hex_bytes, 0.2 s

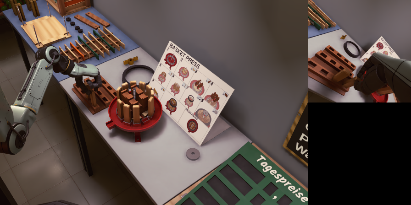R -263 982 1026, 13 98 -11, 85 -5 52, 5, tips 20 39 149, 21 74 150, 8 53 90, -13 49 80. Base. Camera 1103, 0 72 70, 100 0 0

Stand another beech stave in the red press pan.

800800800800800800FFF8018278018017E9801800800800800800800800800800
